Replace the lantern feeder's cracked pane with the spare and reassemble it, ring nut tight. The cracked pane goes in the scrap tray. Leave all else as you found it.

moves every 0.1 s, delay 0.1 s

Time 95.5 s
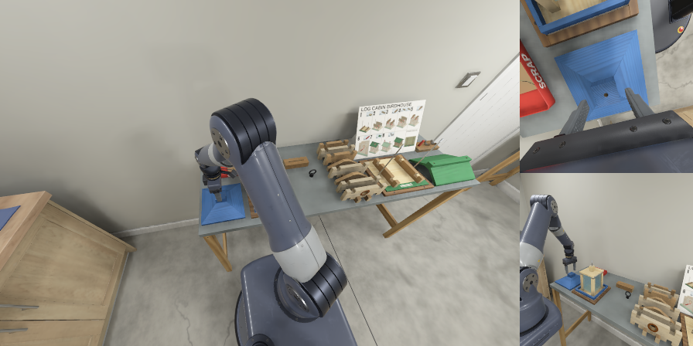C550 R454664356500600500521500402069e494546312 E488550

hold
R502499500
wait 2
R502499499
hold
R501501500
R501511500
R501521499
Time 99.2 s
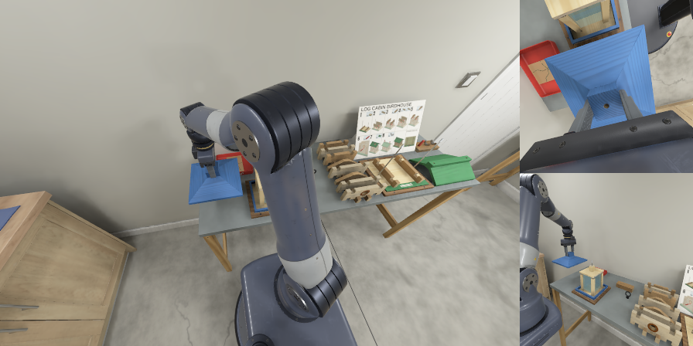C550 R456620356500600500521500402048e509532296 E488550

R534463506
R542472508
R548482509
R551490510
R552495510
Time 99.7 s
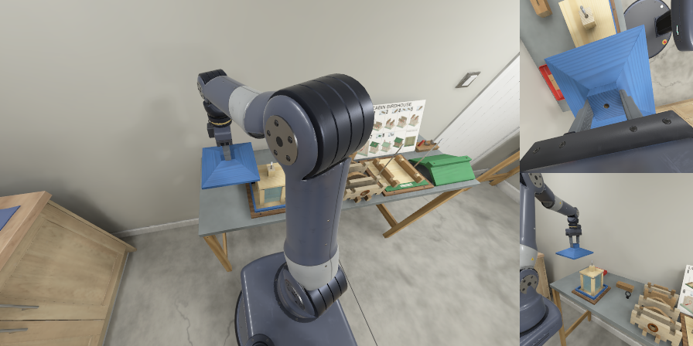C550 R476605361500600500521500402048e520528290 E488550

R553497510
R552499509
R549501509
R543508508
R533516506
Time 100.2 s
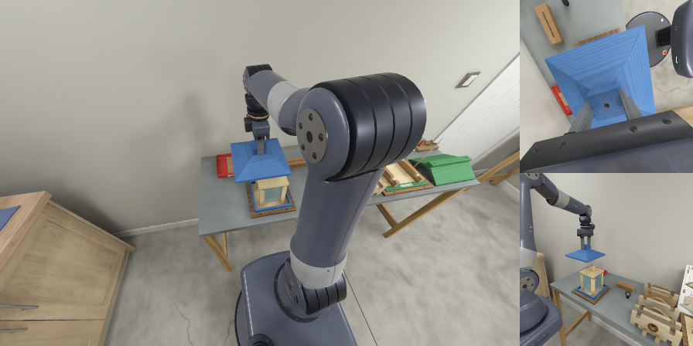C550 R503605367499600500521501402048e527527288 E488550

R522525504
R512529502
R506525500
R502515499
R500507499
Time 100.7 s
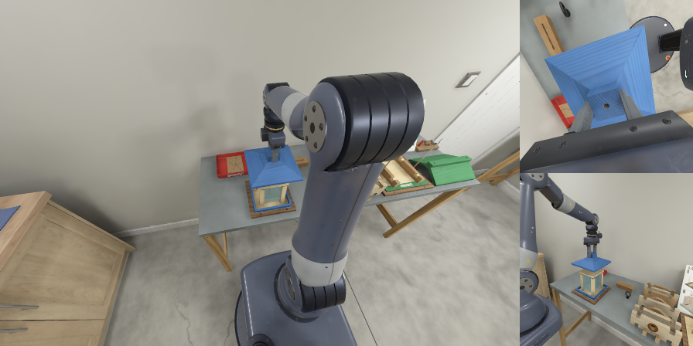C550 R512618369500600500521500402048e528528292 E488550

hold
hold
R501499499
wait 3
R500499500
R499501499
R500503499
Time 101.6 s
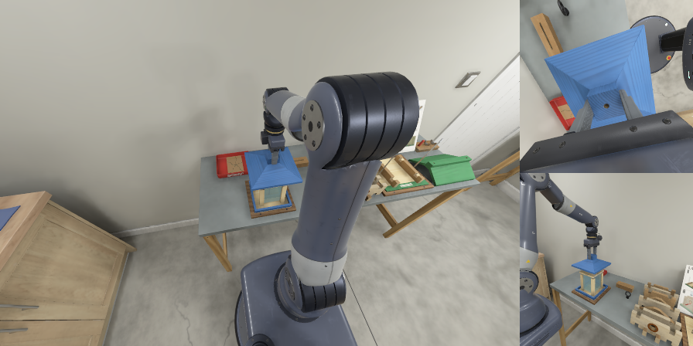C550 R511620369500600500521500402048e528528293 E488550

R500504499
R501504500
R501503500
hold
R500499499
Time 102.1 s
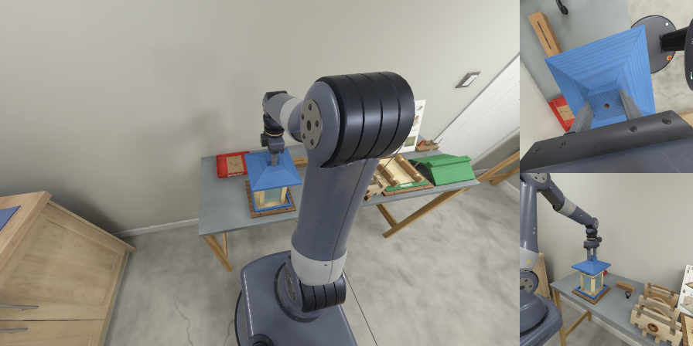C550 R511622369500600500521500402048e528528294 E488550

hold
hold
hold
R501505499
R501512499
R501517500
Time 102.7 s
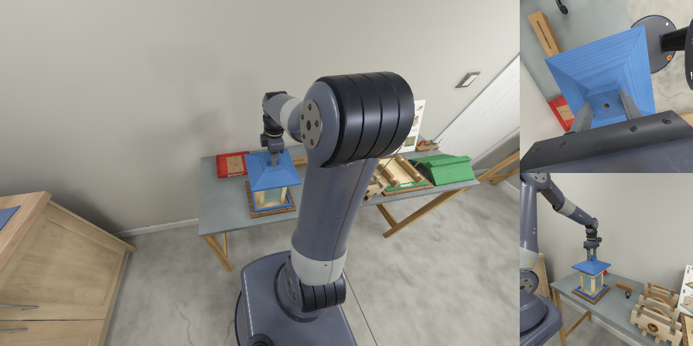C550 R511624369500600500521500402048e527528295 E488550

R501517499
R500513499
R500507499
R501504499
R501502500500500500514
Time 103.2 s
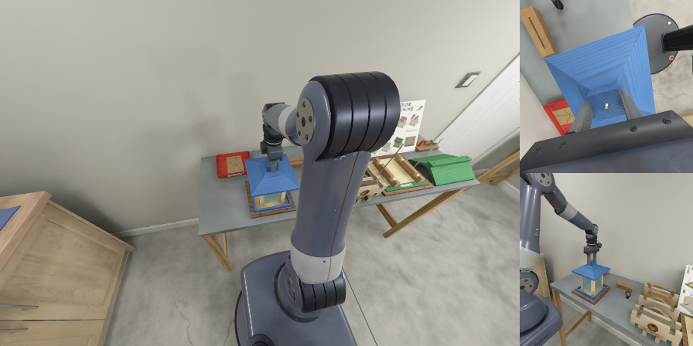C550 R511631369500600500521500402048e527529298 E488550

hold
hold
hold
hold
hold
R501486499
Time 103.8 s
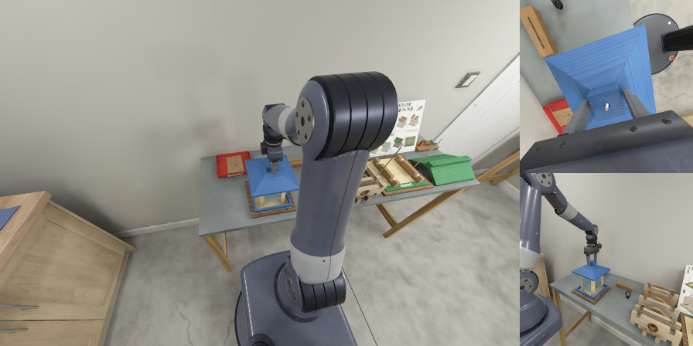C550 R511632369500600500521500402062e527530298 E488550

R501472499
R504467500
R508470504500500500474
R515479508
R523490512
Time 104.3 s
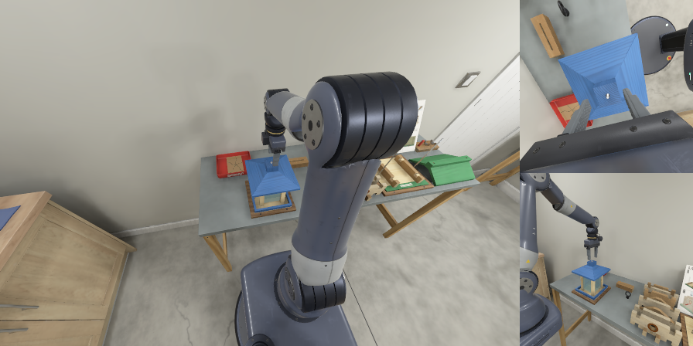C550 R514618370500600501521501402053e529528293 E488550

R534500518
R541507522
R546510524
R547510525
R547511525
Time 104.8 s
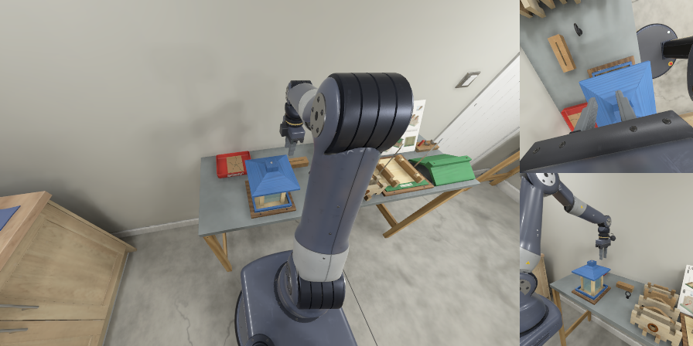C550 R534619381500600500521500402036e534532304 E488550

R547513524
R545517523
R542522522
R538529521
R534534518
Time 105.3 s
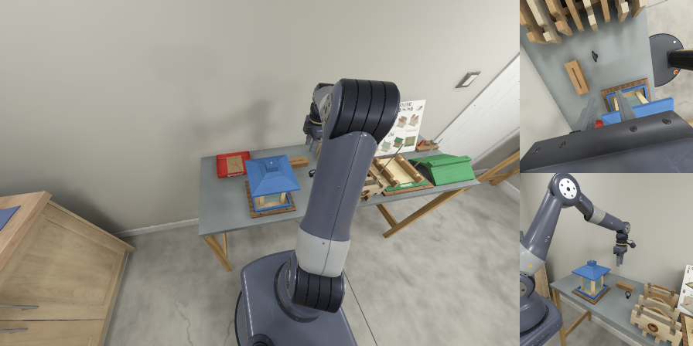C550 R558629395500600500521500402036e544541319 E488550

R528540514
R522546511
R514549507
R509550504
R505545502
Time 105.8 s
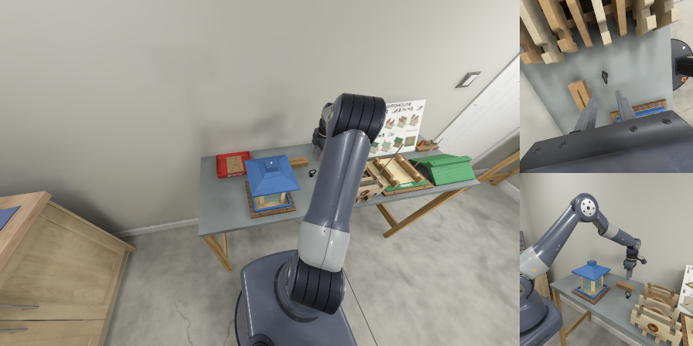C550 R570654402500600500521500402036e552554332 E488550

R502538500500500500500
R500526499
R499516499
R499507499
hold
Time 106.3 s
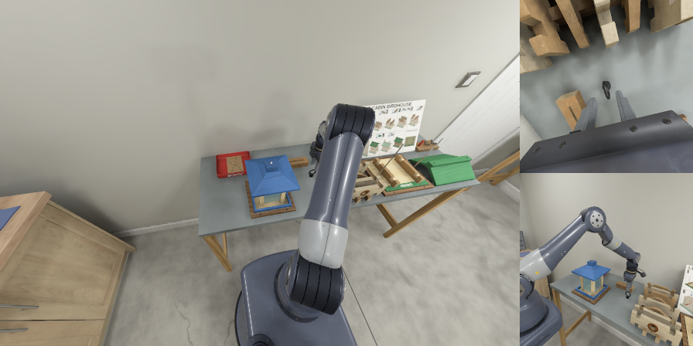C550 R570669403500600500521500402036e553561337 E488550

hold
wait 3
R499499499
hold
R499500499
hold
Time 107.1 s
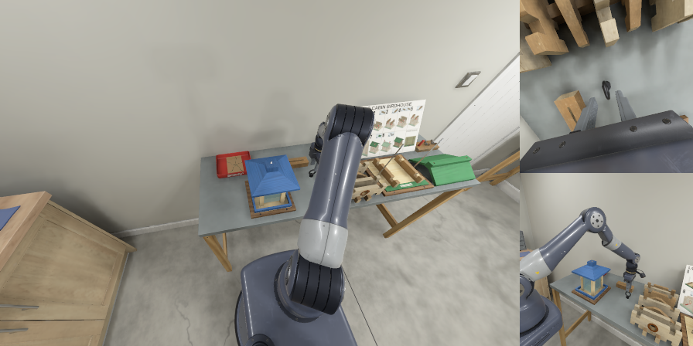C550 R570670403500600500521500402036e553561337 E488550

hold
R500509499
R500519499
R501525499
R501523499
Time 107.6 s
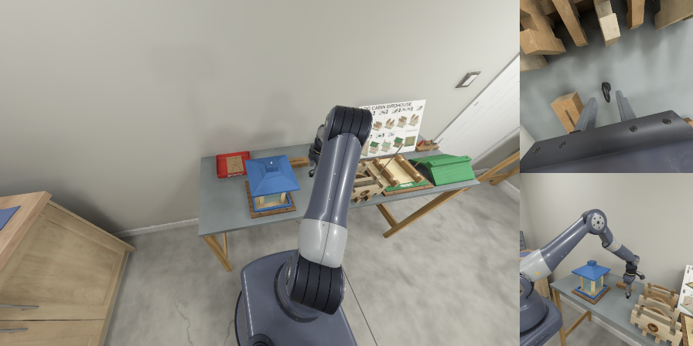C550 R570675403500600500521500402036e554565340 E488550

R500519498
R500512499
R500505499
hold
hold
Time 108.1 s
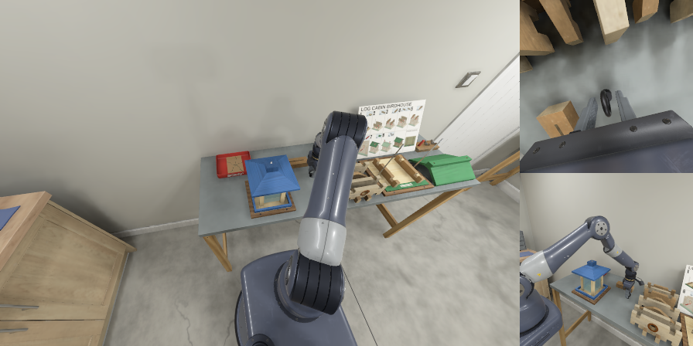C550 R570683402500600500521500402036e554568342 E488550

R500499499500500500464
hold
hold
hold
hold
hold
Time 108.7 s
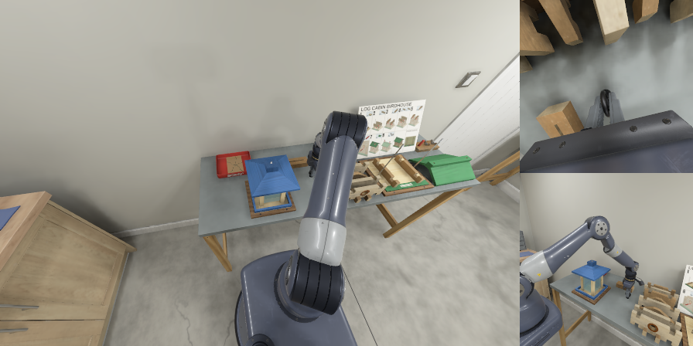C550 R570683403500600500521500402008e554568342 E488550

hold
hold
R500486499
R500470499
R500455499
R500448499
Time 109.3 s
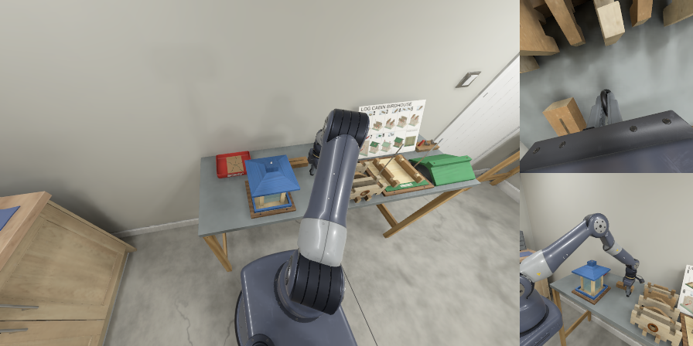C550 R570675402500600500521500402008e553562338 E488550

R499443499
R498444498
R494444496
R488445493
R481450489500498500500
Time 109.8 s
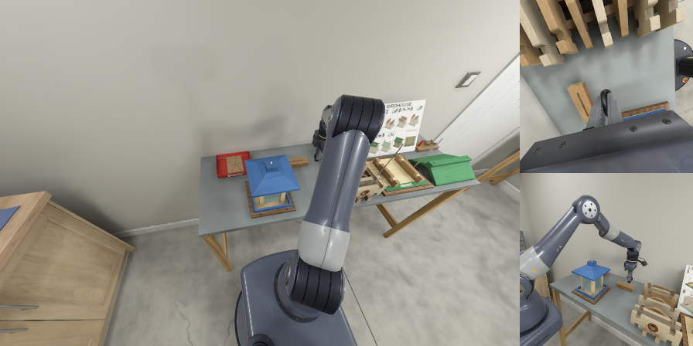C550 R568645401500600500521500402008e549548326 E488550

R474453485500495500500
R466460480500492500500
R461467477499490500500
R457474476499489500500
R455480475500489500500
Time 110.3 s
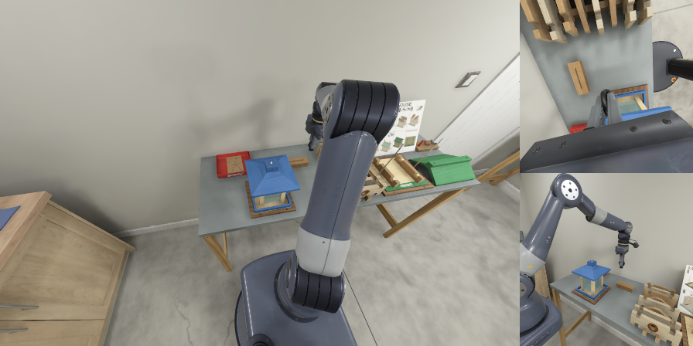C550 R552623392500600500533500406008e539536311 E488550

R453483473500489501500
R453484473500490501500
R453485474499490500500
R454486474499490500500
R458488476500491501500
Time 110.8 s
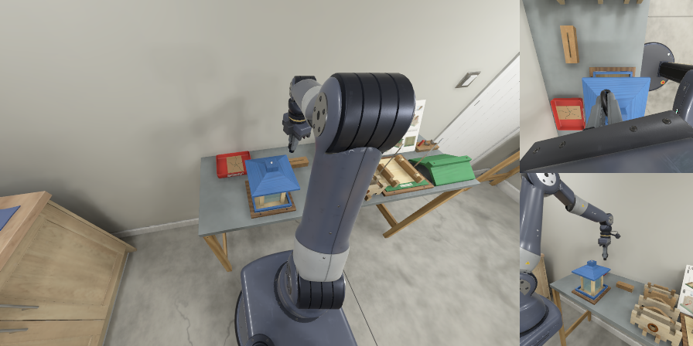C550 R526614377501600500551500414008e531529296 E488550

R464491479500493501500
R474500485500495501500
R483509491500496500500
R491514495
R497514498
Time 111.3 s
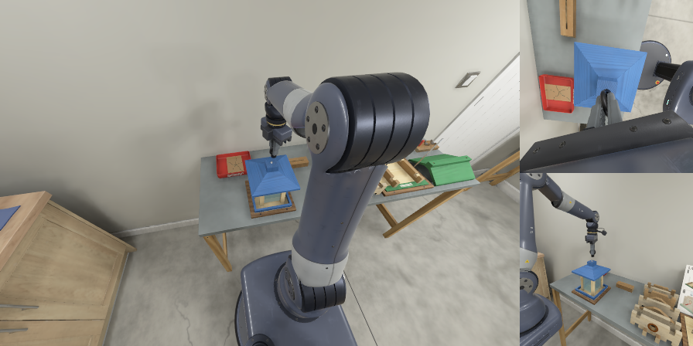C550 R511614369500600500560500420008e528527291 E488550

R501509500
R501504500
hold
hold
hold
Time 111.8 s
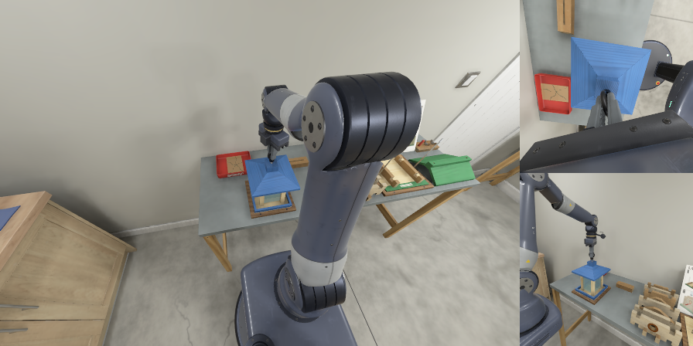C550 R511618368500600500560500420008e528527292 E488550

hold
hold
R502499500
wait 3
R500501499
R500503499
R500504500
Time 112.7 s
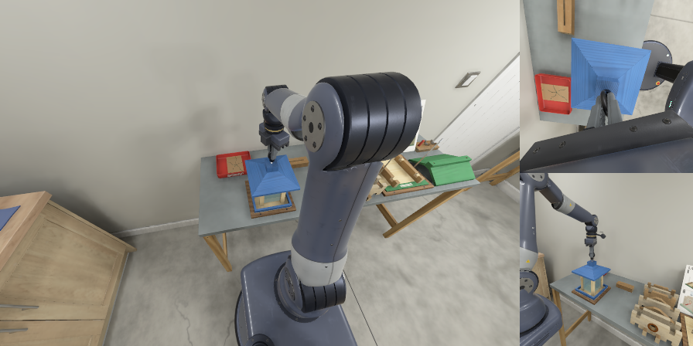C550 R511618368500600500560500420008e528528292 E488550

R501504500
R501503499
R501503499
hold
hold
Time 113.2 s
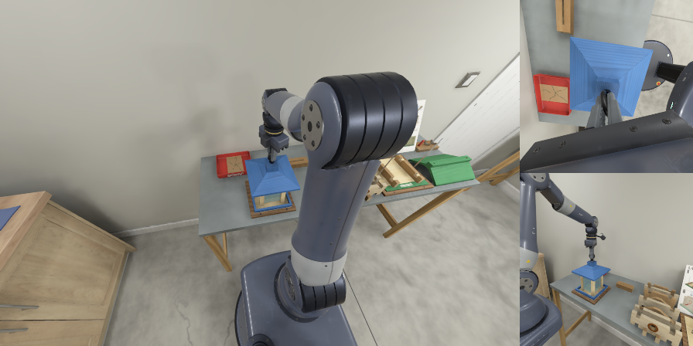C550 R511621369500600500560500420008e528528293 E488550

R500499499500500500500
hold
R500499499500503500500
R500500499500517500500
R501500499500532500500
R501500499500543500500
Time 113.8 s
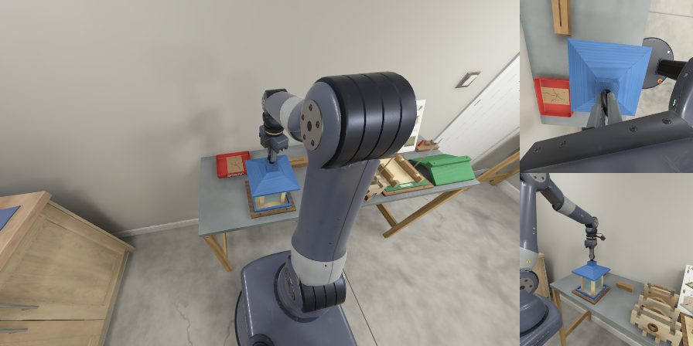C550 R511621368500600500546500411008e528528293 E488550

R501500499500549500500
R501500499500551500500
R501500499500552500500
R500500499500552500500
R500500499500551500500
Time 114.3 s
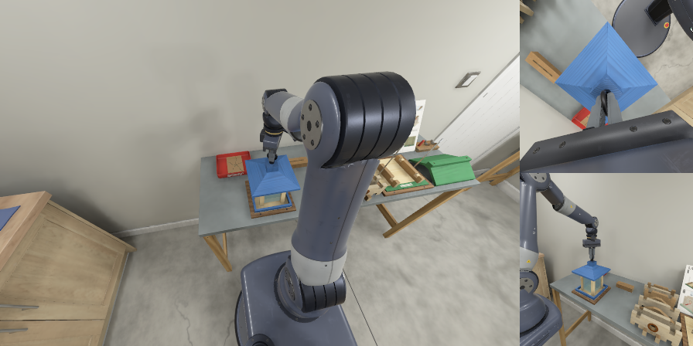C550 R511621369500600500456500410008e528528293 E488550

R500500499501551500500
R500500499501552500500
R500500499501552500500
R500500499501552500500
R500500499501552500500
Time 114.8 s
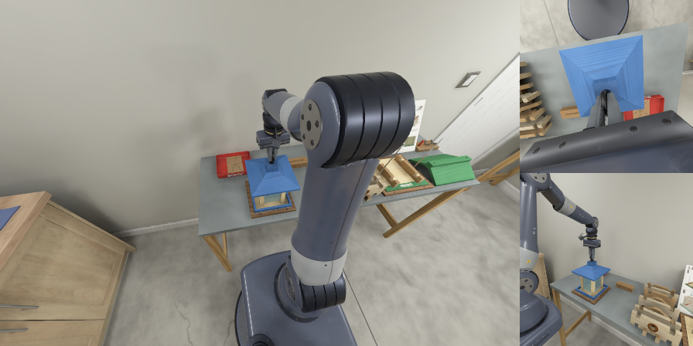C550 R511621369500600500401500486008e527528293 E488550

R500500499501551500500
R500500499501551500500
R500500499501551500500
R500500499501551500500
R500500499501551500500
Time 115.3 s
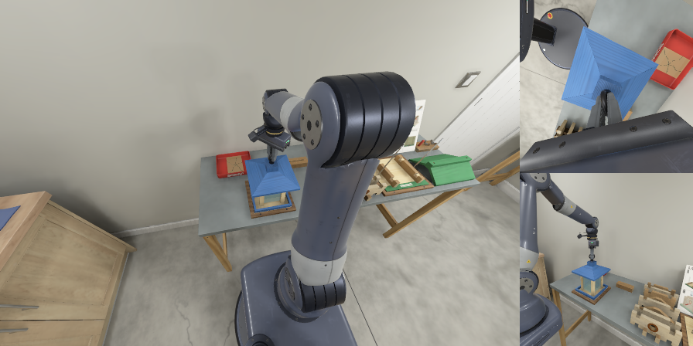C550 R511621369500600500433500574008e528528293 E488550

R500500499500552500500
R499500499500552500500
R499500499500551499500
R500500499500552500500
R500500499500552500500
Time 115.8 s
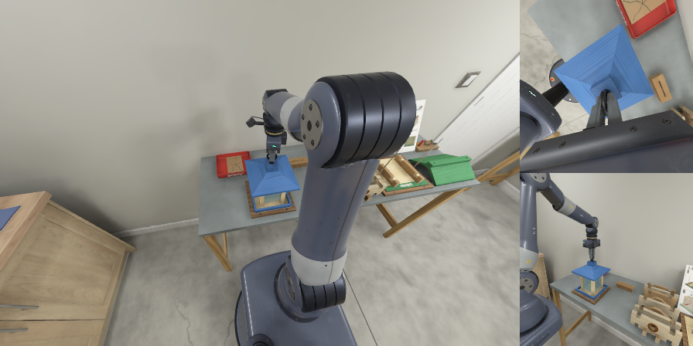C550 R511621369500600500523500597008e528528293 E488550

R500500499500552500500
R500500499500547500500
R500500500500536500540
R500500500500506500540
R500500500500474500540
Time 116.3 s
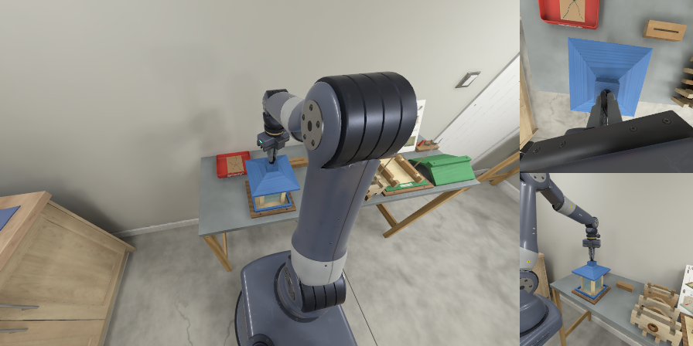C550 R511621369500600500585500553016e528528293 E488550

R500500499500455500538
R500499499500447500500
R501499500500445500500
R501499500500445500500
R501500499500445500500
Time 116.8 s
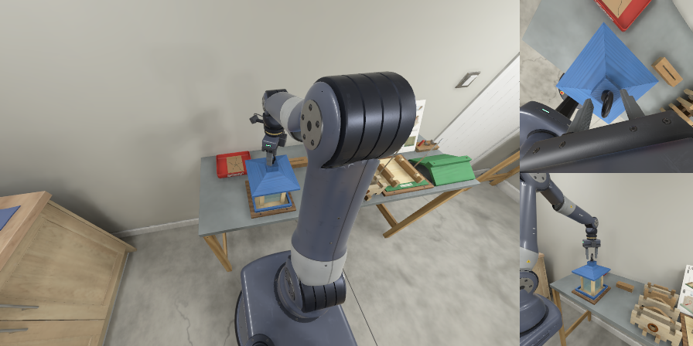C550 R511621369500600500513500599058e528528293 E488550

R501500499500445500500
R501500500500445500500
R500499500500445500500
R500499499500445500500
R501500499500445500460
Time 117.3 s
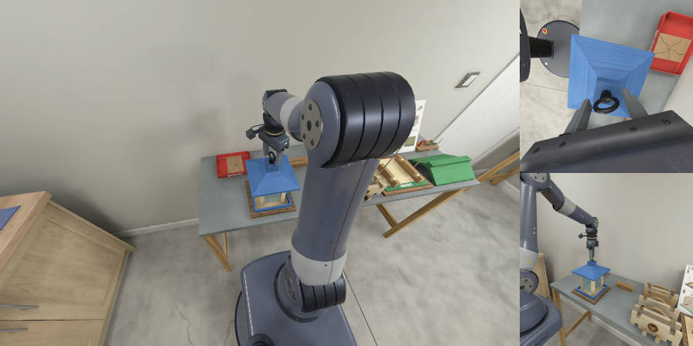C550 R511621369500600500421500561058e528528293 E488550

R501500499500445500460
R501500500500446500460
R500499500500450500460
R500499500500461500464
R501500499500493500500
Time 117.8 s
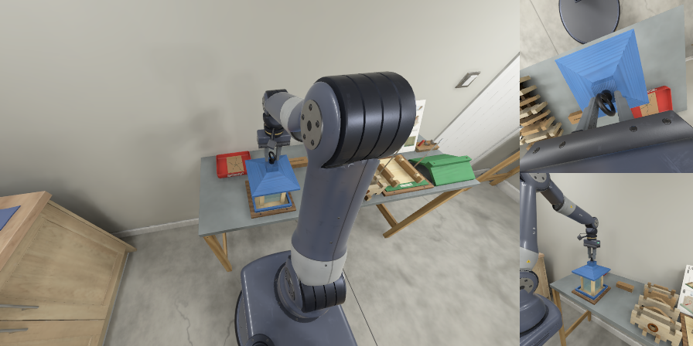C550 R511621369500600500405500468022e528528293 E488550

R501500499500526500500
R500500499500546500500
R500500499500553500500
R500500499500555500500
R500500499500556500500
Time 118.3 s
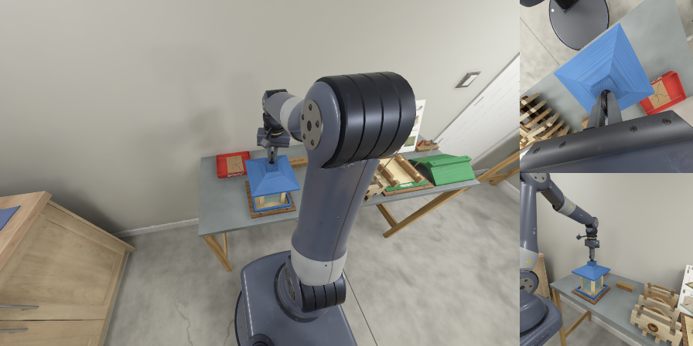C550 R511621369500600500404500528008e528528293 E488550

R500500499500556500500
R500500499500555500500
R500500499500554500500
R500500499500555500500
R500500499500556500500
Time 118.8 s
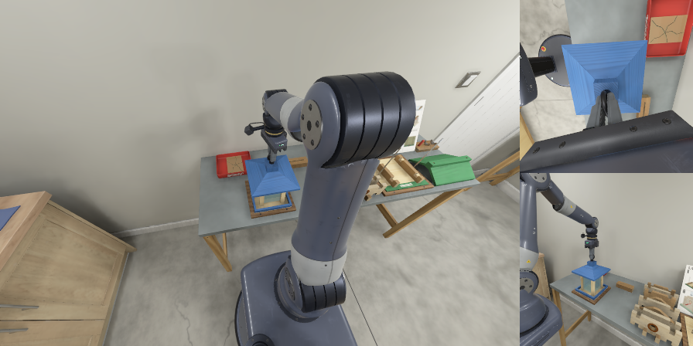C550 R511621369500600500476500597008e528528293 E488550

R500500499500555500500
R500500499500556500500
R500500499500555500500
R500500499500549500500
R500500499500539500540
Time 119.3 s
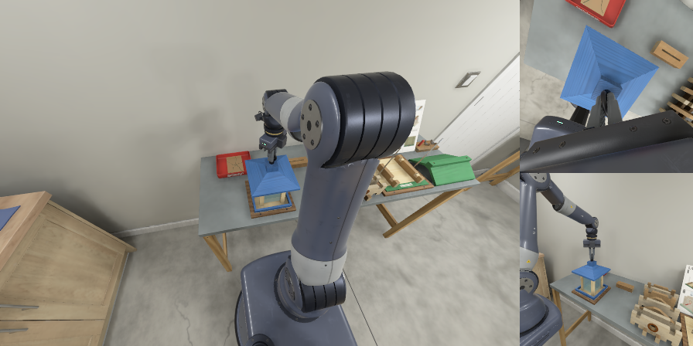C550 R511621369500600500571500571008e528528293 E488550

R500500499500508500540
R500500499500475500540
R501499500500455500539
R501499500500447500500
R501500500500446500500
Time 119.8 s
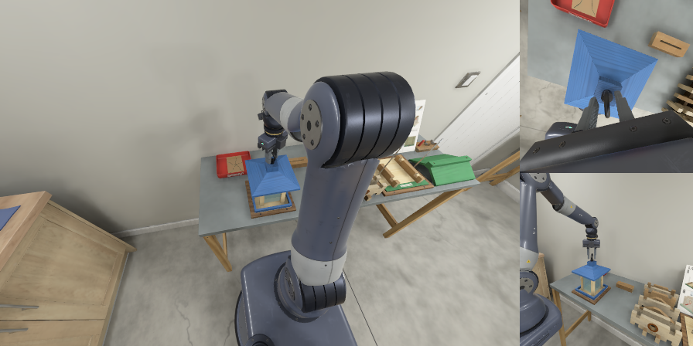C550 R511621369500600500552500586041e528528293 E488550

R500500499500445500500
R500499499500444500500
R501499500500444500500
R501500500500445500500
R501500499500446500500
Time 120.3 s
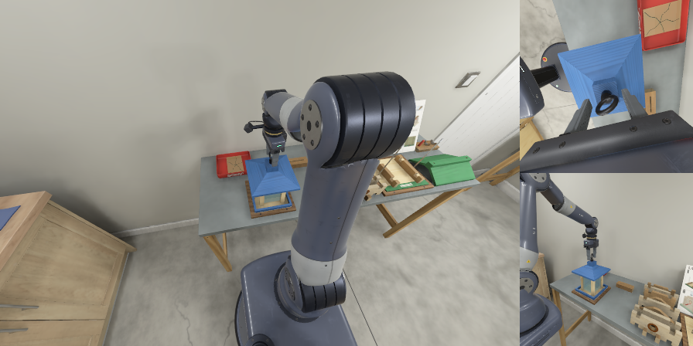C550 R511621369500600500452500587057e528528293 E488550

R501499499500446500500
R501499500500445500460
R500500500500445500460
R500500499500446500460
R501500499500450500460
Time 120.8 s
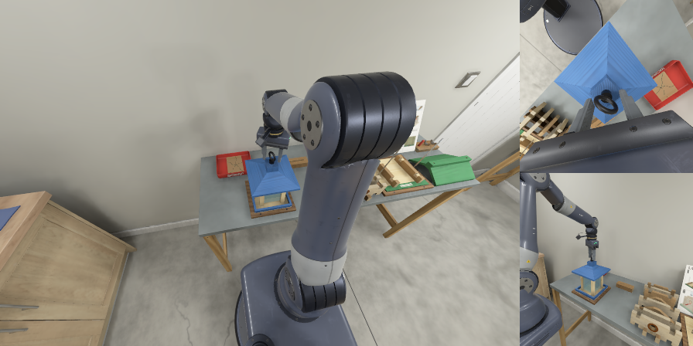C550 R511621369500600500400500503039e528528293 E488550

R501499500500458500465
R500499500500475500500
R500500499500492500500
R500500499
hold
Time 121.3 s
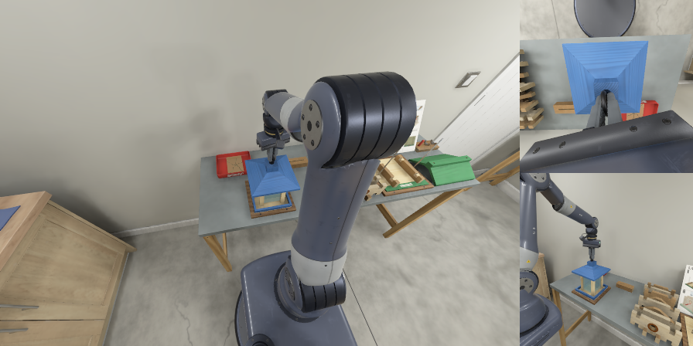C550 R511621369500600500411500454008e528528293 E488550

R500500499500503500500
R500500499500518500500
R500500499500535500500
R500500499500547500500
R500500499500553500500
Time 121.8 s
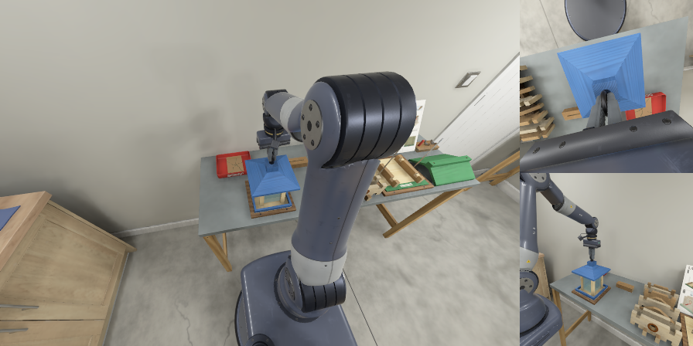C550 R511621369500600500401500488008e528528293 E488550

R500500499500555500500
R500500499500555500500
R500500499500555500500
R500500499500555500500
R500500499500556500500
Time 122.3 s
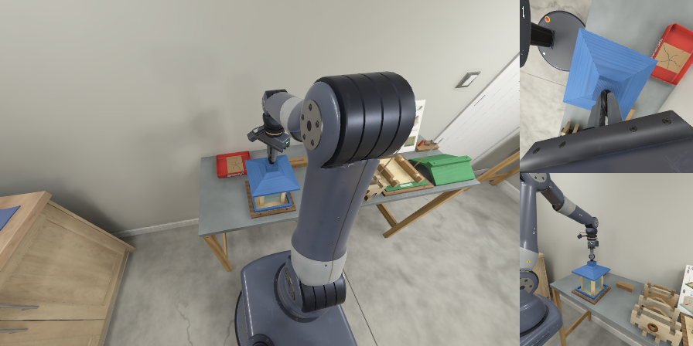C550 R511621369500600500438500579008e527528293 E488550

R500500499500557500500
R500500499500556501500
R500500499500556500500
R500500499500555500500
R500500499501555500500
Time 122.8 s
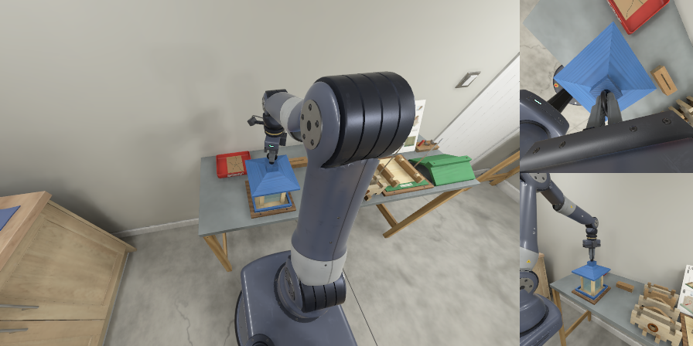C550 R511621369500600500538500593008e527528294 E488550

R500500500501550500500
R500500500500539500540
R500500500500507500540
R501500499501474500540
R501499499501455500535
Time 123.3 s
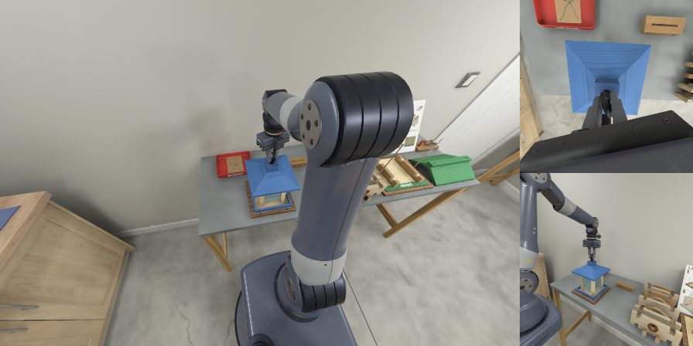C550 R511621369500600499579500561027e528528293 E488550

R501499500500447500500
R500500500500445500500
R500500499500444500500
R501499499500445500500
R501499500500445500500
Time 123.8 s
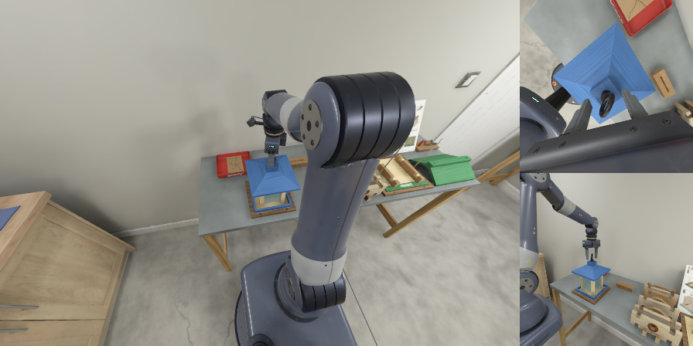C550 R511621368500600500492500600058e528528293 E488550

R501500500500444500500
R500500500500444500500
R501500499500444500500
R501499499500445500460
R501499499500445500460
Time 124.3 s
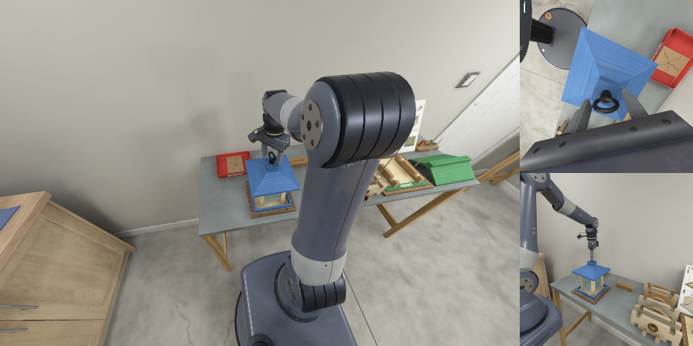C550 R511621369500600500410500543058e528528293 E488550

R500499500500446500460
R500500500500450499460
R501500499500461499462
R501500499500492500500
R501499500500526500500
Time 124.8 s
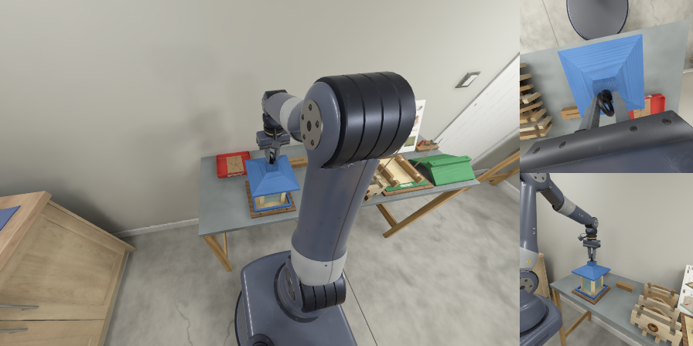C550 R511621368500600500408500462016e528528293 E488550

R500499500500546500500
R500499500500554500500
R500499500500555500500
R500499500500555500500
R500499500500556500500
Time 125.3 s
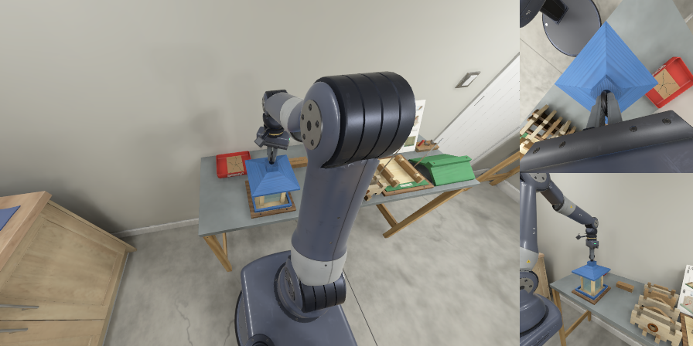C550 R511621369500600500412500548008e527528294 E488550

R500499500500555500500
R501499500500555500500
R501499499500556500500
R501499499500556500500
R501499499500556500500
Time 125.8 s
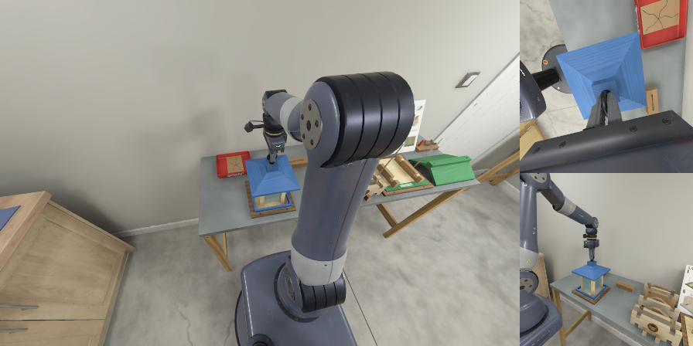C550 R511621369500600500497500600008e528528294 E488550

R500499499500556500500
R500499499501554500500
R500499499501549500500
R501499499500539500540
R501499499500507500540
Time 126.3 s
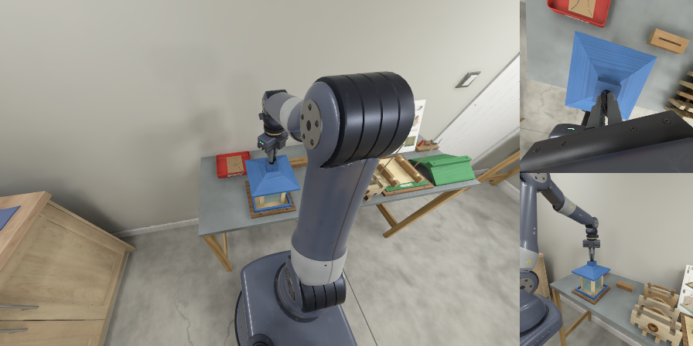C550 R511621369500600500581500559008e527528294 E488550

R500499499501474500540
R500500499500456500540
R501500500500448500532
R501500500500445500500
R501500499500445500500
